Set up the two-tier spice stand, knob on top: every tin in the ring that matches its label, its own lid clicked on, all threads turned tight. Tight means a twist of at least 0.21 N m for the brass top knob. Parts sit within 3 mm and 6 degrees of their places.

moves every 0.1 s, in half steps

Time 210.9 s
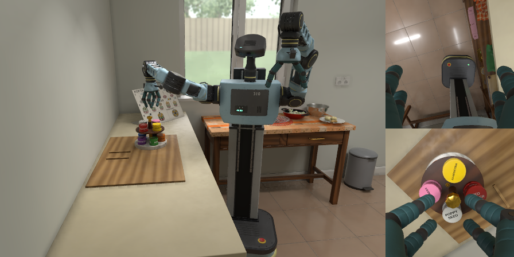C517 R442584646500600500447500415035t519475631i519526631m481526631r481475631e479544582 L590536513500600500401500516112t519566631i519434631m481434631r481566631e627514571

R534466497
R528482498
hold
R511498499
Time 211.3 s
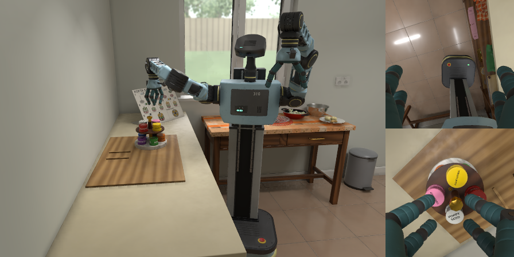C517 R445581646500600500447500415035t519475631i519526631m481526631r481475631e482541581 L589536513500600500401500516112t519566631i519434631m481434631r481566631e627514571

hold
hold
hold
hold
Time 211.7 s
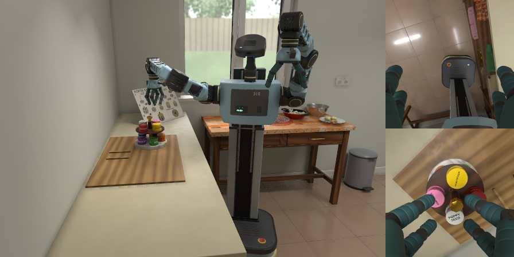C517 R446581645500600500447500415035t519475631i519526631m481526631r481475631e483541581 L589536513500600500401500516112t519566631i519434631m481434631r481566631e627514571

hold
hold
hold
hold
